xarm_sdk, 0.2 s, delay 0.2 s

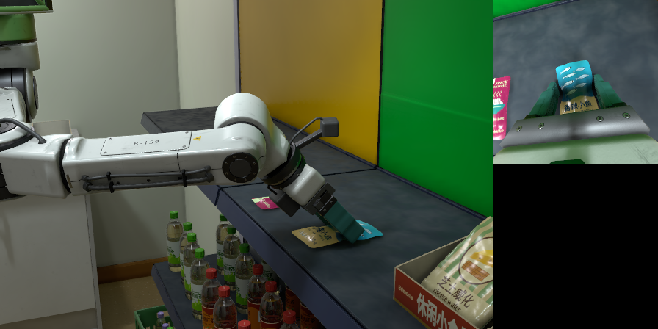R 385 -666 20, 53 -44 -73, -65 -76 0, 68. Camera -426 -984 350, 83 49 -26, 50 -86 -2
arm.set_servo_cartesian([385.4, -665.8, 20.0, -179.8, -43.4, -40.4])
arm.set_gripper_position(615)

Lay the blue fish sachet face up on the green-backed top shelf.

arm.set_servo_cartesian([379.1, -661.5, 51.0, -179.8, -43.4, -40.4])
arm.set_gripper_position(846)
